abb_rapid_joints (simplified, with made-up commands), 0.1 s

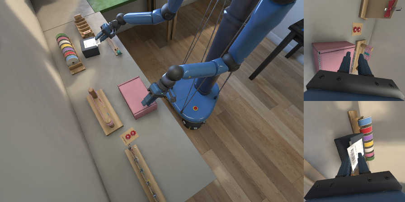R joints 37 13 71 44 -33 38, 616 -513 869, 86 -17 -47, 46 -9 88, 24. L joints -13 0 105 -10 -58 -77, 587 134 920, 74 -2 -67, 67 -2 74, 25. Torso joints 723. Base. Camera 733 471 1672, -21 -39 -89, -86 51 -2
T_ROB_R: MoveAbsJ [37.1,13.0,71.5,44.5,-33.4,37.7], v10, fine, tool0;
T_ROB_R: g_MoveTo 23.6;
T_ROB_L: MoveAbsJ [-12.8,-0.4,105.4,-9.9,-58.1,-77.0], v10, fine, tool0;
T_ROB_L: g_MoveTo 25.2;
Set_torso [722.9];
Set_base [0.0,0.0,0.0];

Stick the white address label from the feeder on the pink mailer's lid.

T_ROB_R: MoveAbsJ [36.9,13.6,70.6,44.8,-33.0,37.4], v40, fine, tool0;
T_ROB_R: g_MoveTo 0.0;
T_ROB_L: MoveAbsJ [-13.0,-0.1,104.8,-10.3,-58.1,-76.6], v30, fine, tool0;
Set_base [-0.2,0.0,0.0];
